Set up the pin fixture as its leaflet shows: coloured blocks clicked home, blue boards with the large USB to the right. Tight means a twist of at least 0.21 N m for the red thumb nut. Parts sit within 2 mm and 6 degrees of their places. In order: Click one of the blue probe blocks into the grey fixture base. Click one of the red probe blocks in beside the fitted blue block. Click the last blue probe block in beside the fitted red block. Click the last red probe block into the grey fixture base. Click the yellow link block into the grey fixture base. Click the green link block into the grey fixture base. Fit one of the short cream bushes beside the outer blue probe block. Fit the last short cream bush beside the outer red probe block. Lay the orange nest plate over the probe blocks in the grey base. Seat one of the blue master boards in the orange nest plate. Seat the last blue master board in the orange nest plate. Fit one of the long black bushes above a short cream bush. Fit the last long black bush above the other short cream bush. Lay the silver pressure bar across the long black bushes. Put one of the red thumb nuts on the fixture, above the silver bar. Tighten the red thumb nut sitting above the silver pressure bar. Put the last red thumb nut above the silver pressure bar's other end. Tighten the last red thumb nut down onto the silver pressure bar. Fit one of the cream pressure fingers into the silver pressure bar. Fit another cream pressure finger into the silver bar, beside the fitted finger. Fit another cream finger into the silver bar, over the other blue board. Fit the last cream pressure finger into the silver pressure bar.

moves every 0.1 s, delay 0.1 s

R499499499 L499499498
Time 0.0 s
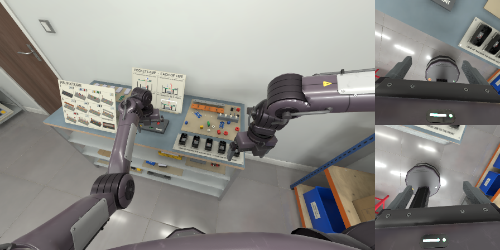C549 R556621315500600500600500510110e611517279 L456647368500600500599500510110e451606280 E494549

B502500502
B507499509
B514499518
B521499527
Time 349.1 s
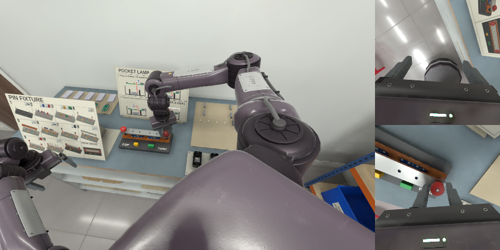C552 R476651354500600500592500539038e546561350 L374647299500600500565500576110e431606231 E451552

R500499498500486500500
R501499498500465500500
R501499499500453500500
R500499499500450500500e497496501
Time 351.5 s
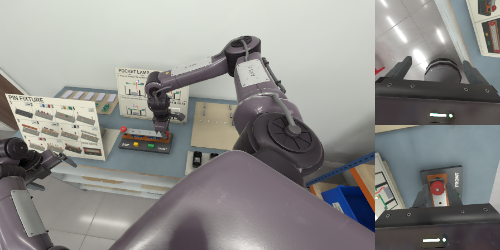C552 R476651354500600500492500400038e543551351 L374647299500600500565500576110e431606232 E451552

R500499498500462500500
R500499498500483500500
hold
R500499499500500500484
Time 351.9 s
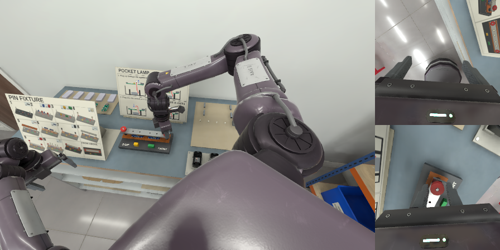C552 R476651353500600500536500407038e543550351 L374647299500600500565500576110e431606232 E451552

hold
hold
hold
hold
hold
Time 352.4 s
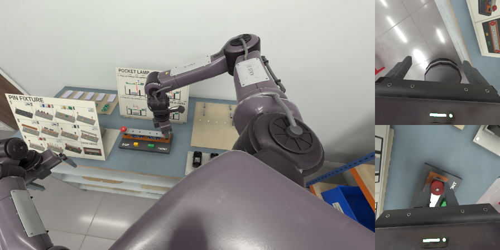C552 R476651353500600500536499407027e543550351 L374647299500600500565500576110e431606232 E451552

R500499499501500500493
R500499499501513500504
R500499499501534500500e499501501
R500499499501546500500
R500499499501549500500
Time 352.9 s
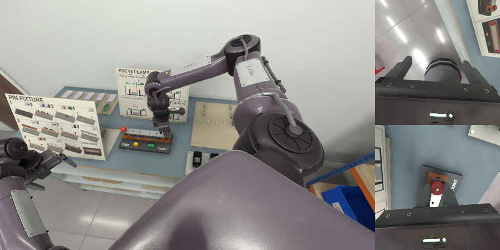C552 R476651353500600500513499401027e543550351 L374647299500600500565500576110e431606232 E451552

R500499499501550500500
R500499498501550500500
R500499498501550500500e499504500
R500499498501550500500
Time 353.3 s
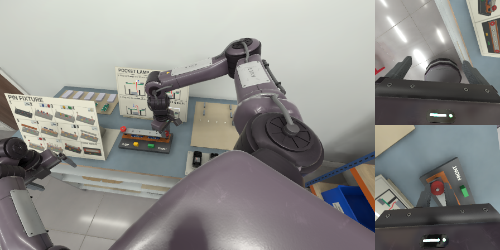C552 R476651353500600500434500425027e544553351 L374647299500600500565500576110e431605231 E451552

R500499498500549500500
R500499498500549500500
R500499498500550500500e498504500
R500499498500550500500
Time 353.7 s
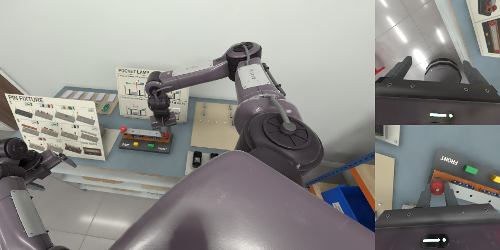C552 R476651353500600500402500481027e545555350 L374647299500600500565500576110e431606231 E451552

R500499498500550500500
R500499498500550500500
R500499498500550500500e498503500
R500499498500550500500
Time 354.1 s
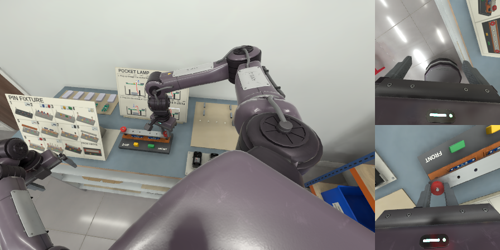C552 R476651353500600500416500554027e545558350 L374647299500600500565500576110e431606231 E451552

R500499498500544500500
R499499498500535500500
R499499498500529500500
R499499498500527500500
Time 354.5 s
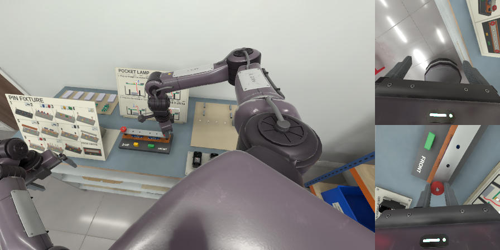C552 R476651353500600500471500596027e545559350 L374647299500600500565500576110e431606231 E451552

R499499499500528500500e496499501
R499499499500528500500
R499499499500528500500
R499499499500528500500
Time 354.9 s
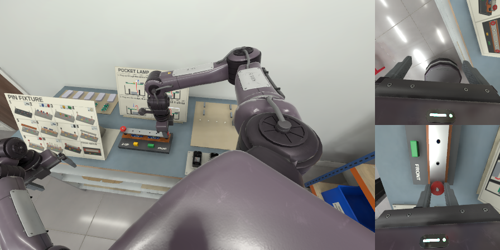C552 R476650354500600500511500599027e545558350 L374646299500600500565500576110e431605232 E451552

R499499499500529500500
R499499499500529501500
R500499499500522501500
R501499498500511500490
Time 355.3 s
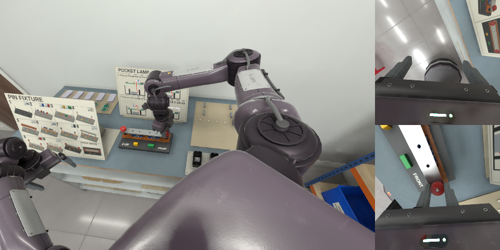C552 R476650354500600500545500589028e546560350 L374646299500600500565500576110e431605232 E451552

R501499498500504500490
R501499498500502500490
hold
hold
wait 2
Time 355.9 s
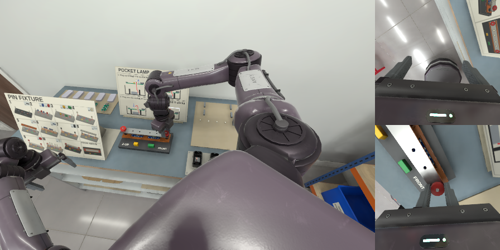C552 R476650353500600500553500585028e546560350 L374646299500600500565500576110e431606232 E451552

hold
hold
R501499498500501500510
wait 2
R501500498
hold
